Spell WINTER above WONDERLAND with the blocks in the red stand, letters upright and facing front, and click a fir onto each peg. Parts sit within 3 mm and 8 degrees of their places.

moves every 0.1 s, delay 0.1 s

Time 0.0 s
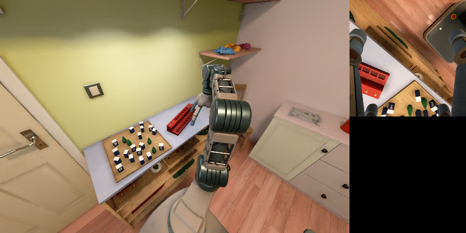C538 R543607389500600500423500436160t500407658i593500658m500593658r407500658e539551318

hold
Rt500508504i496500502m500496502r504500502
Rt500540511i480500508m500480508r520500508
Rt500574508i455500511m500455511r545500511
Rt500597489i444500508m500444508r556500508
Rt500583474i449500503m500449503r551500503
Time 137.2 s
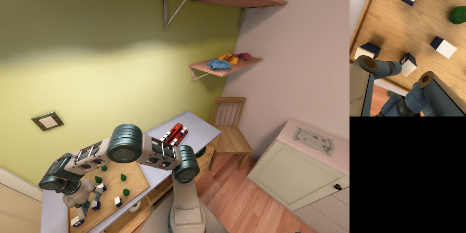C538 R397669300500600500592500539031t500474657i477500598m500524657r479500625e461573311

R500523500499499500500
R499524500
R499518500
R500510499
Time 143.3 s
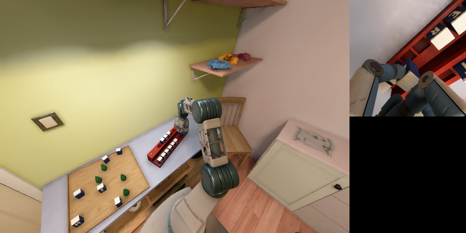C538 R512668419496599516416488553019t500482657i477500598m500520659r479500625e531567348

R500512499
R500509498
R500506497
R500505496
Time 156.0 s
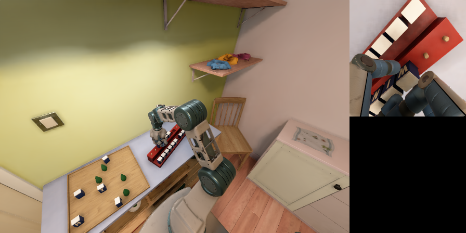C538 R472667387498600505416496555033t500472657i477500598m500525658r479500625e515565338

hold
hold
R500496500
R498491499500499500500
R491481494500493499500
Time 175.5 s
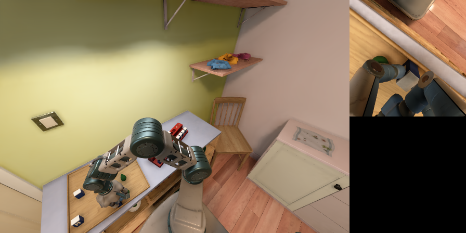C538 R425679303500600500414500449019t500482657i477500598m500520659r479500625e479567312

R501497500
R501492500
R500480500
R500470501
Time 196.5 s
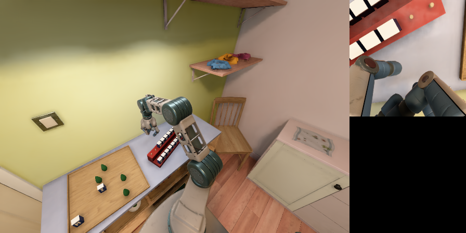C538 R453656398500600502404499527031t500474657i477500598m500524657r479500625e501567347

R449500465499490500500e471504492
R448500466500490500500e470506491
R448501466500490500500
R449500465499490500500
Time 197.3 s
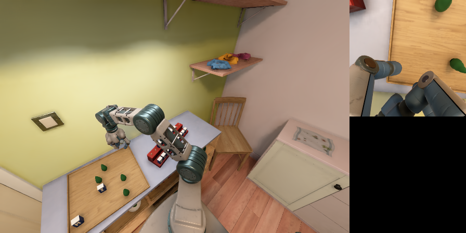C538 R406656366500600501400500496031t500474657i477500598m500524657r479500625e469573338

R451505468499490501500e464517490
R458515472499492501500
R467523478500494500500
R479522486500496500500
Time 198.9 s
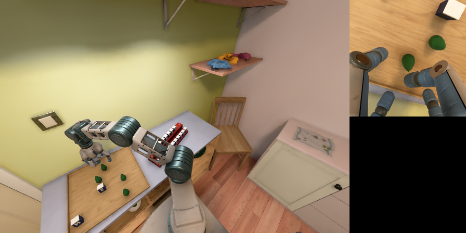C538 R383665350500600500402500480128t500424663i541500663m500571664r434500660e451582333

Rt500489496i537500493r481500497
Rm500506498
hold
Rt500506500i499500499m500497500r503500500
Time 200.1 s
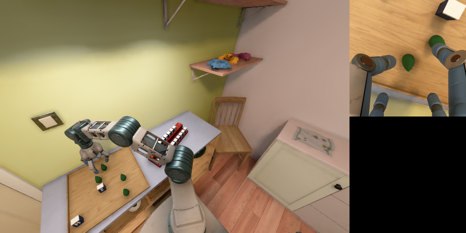C538 R383665350500600500402500480077t500466661i562500664m500562664r438500664e451582333

Ri483500499m500483499r517500499
Ri483500498m500483498r517500498
Ri484500497m500483497r516500497
Ri488500497m500486497r513500497
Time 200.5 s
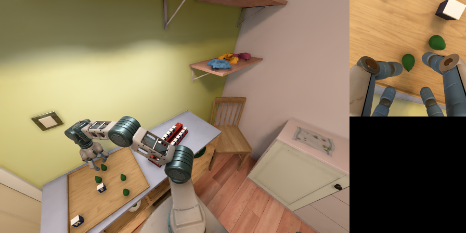C538 R383665350500600500402500480048t500476657i542500664m500542663r458500664e451582333

Ri487500495m500487495r513500495
R500502500m500491496
R500506500
R500514500i497500498
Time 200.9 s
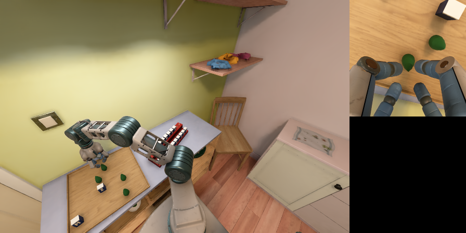C538 R383665350500600500402500480032t500476657i527500659m500526659r474500659e451582333

R499522500
R499525500
R500524500
R500517500
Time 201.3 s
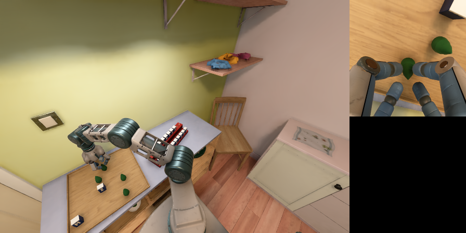C538 R383675350500600500402500480029t500476657i524500657m500524658r476500658e449587334

R501509500
R500503500
hold
hold
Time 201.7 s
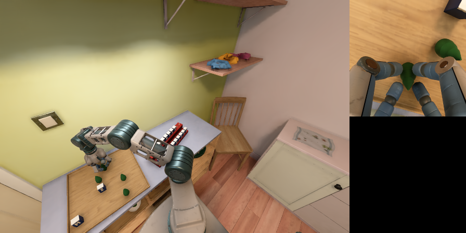C538 R383678350500600500402500480029t500476657i524500657m500524658r476500658e448588334

Rt500505500i496500500m500495500r506500500
hold
Rt500505500i495500500m500495500r506500500
Rt500505500i495500500m500495500r506500500
Rt500503500i501500500m500495500r501500499
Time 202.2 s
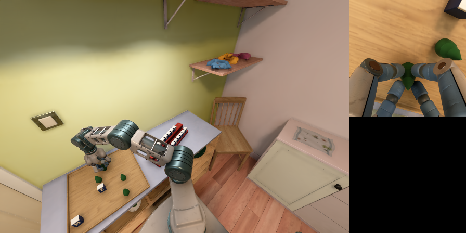C538 R383678350500600500402500480019t500481658i520500658m500519658r481500659e448588334

Rt500503499i496500498m500495498r506500497
Rt500507496i488500494m500489494r513500493
Rt500511494i481500491m500483490r519500490
Rt500512494i481500491m500482490r519500490
Rt500511494i482500491
hold
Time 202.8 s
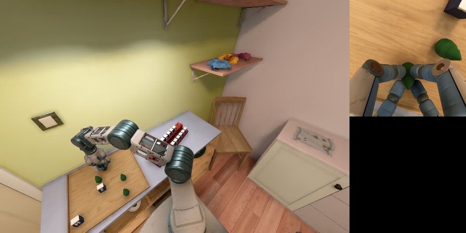C538 R383678350500600500402500480016t500483657i519500657m500518657r483500657e448588334

hold
R500496500
R502490501
R508479506e513491502
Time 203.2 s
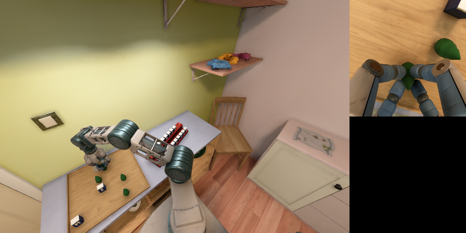C538 R383676350500600500402500480016t500483657i519500657m500518657r483500657e449587334

R518468513
R533461525
R545460534
R551460539500500500500
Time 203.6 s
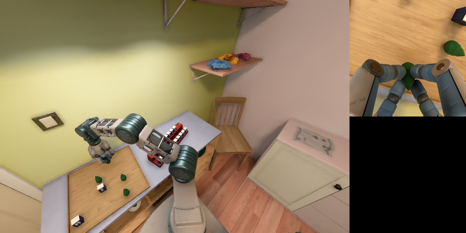C538 R396662360500600500402500480016t500483657i519500657m500518657r483500657e462578337

R553463539
R553473539e543485511
R553484540
R553493540
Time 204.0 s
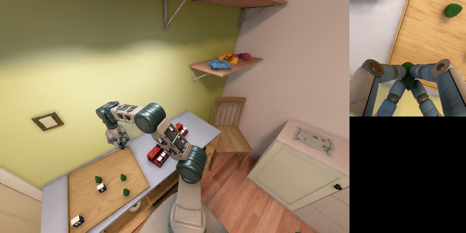C538 R418650377499600500402499480016t500483657i519500657m500518657r483500657e480570342

R552498540
R552500540
R553500540
R553500539500500500500e529503513
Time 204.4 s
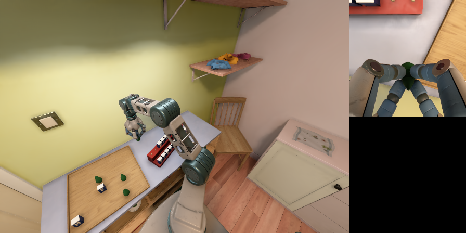C538 R437650392499600500402500479016t500483657i519500657m500518657r483500657e490568346

R552500539
R553500540
R552500540
R552500539
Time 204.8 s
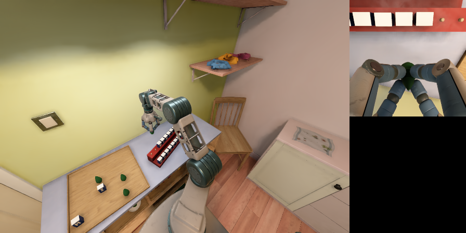C538 R463650411499600500402499479016t500483657i519500657m500518657r483500657e505570353

R552500539
R553499540
R553500540e520515521
R552500540e519518523
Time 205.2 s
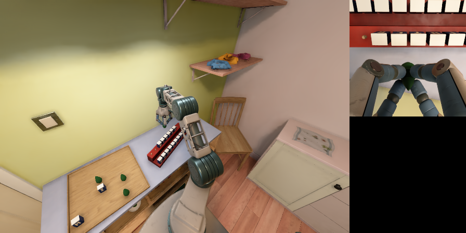C538 R482649425499600500402499479016t500483657i519500657m500518657r483500657e511572359

R552500539e517519524
R547501536e514519523
R540504531e511521522
R528513522
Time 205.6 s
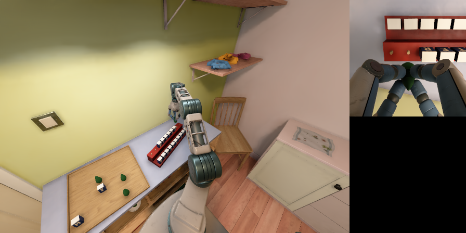C538 R505650443499600500402499479016t500483657i519500657m500518657r483500657e520583372

R516523513
R507523506
R502517501
R500509499
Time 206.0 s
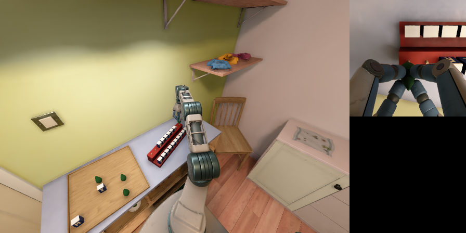C538 R510659446499600500402499479016t500483657i519500657m500518657r483500657e521587375

hold
hold
hold
R499501500
R499503500499500500500t500510495m500482490r518500491
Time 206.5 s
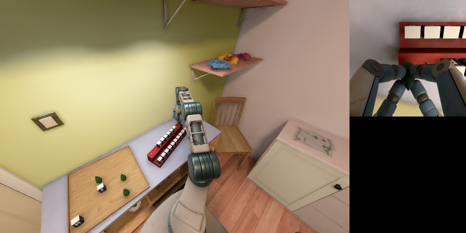C538 R510660446499600500402499479016t500483657i519500657m500518657r483500657e521587375

R499505500
R500506501499500501500
R501506500
R500505500
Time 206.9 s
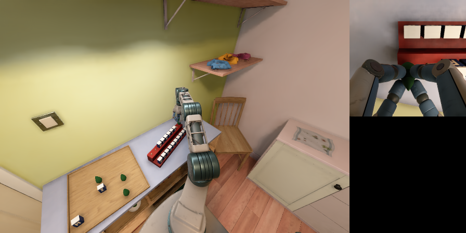C538 R510662446499600499402498479016t500483657i519500657m500518657r483500657e522589376

R499505500
R500506500
R500506500
R500507500
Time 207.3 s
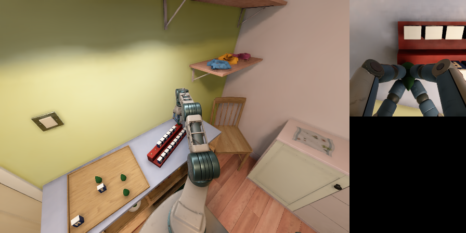C538 R510664446499600499402498479016t500483657i519500657m500518657r483500657e522589376

R500510500
R500501501500500500500
hold
hold
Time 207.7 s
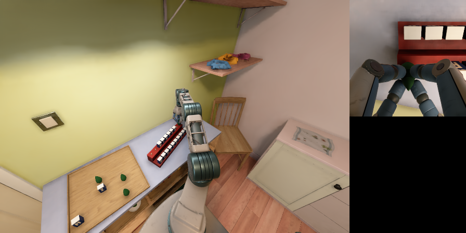C538 R510664446499600499402498479016t500483657i519500657m500518657r483500657e522589376

R500500500
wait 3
R500499500
hold
hold
Rt500505498i491500496m500491496r510500496
Rt500499500i501500500m500499500r501500500
Rt500498500i502500500m500502500r498500500
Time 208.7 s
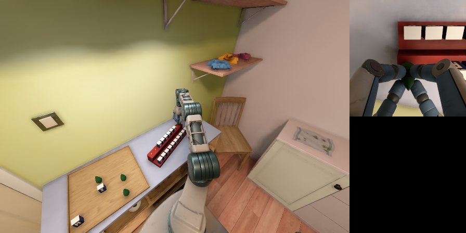C538 R510664446499600499402498479017t500482657i519500657m500518658r482500658e522589376

Rt500496500i504500500m500504500r496500500
Rm500504499r496500499
hold
Rt500498500r497500500
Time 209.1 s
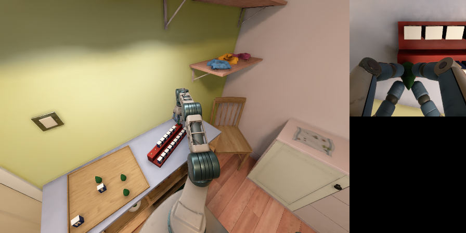C538 R510664446498600499402498479026t500478657i523500657m500523657r478500657e522589376

Rm500501500r498500500
hold
Ri501500500
R500498500m500501500
R500494500
R499486499
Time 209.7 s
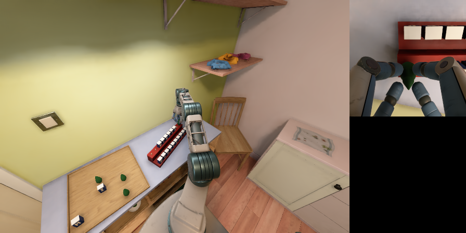C538 R510662446498600499402498479028t500477657i524500658m500524657r476500657e522589376

R499476499t500499500
R494471494
R484474486
R471482475
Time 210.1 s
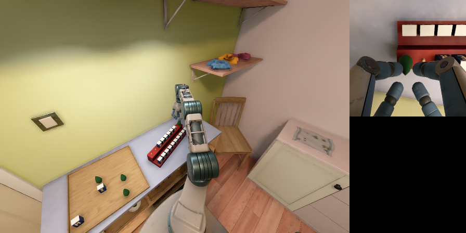C538 R507652443498600500402498479029t500476657i524500658m500524657r476500657e520583373

R461491465
R455497458
R452499455e487481473
R451499455e487485474
